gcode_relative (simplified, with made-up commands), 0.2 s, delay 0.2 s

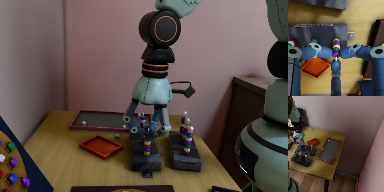R 354 127 908, 0 0 -100, 32 95 0, 16, tips 0 -16 132, 14 8 132, -14 8 133. Base. Camera 344 601 1150, 6 -95 -29, -99 -9 9

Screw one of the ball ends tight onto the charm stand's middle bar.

G91 G1 X0.0 Y0.0 Z5.5 A0.0 B0.0 C0.0 S18.6
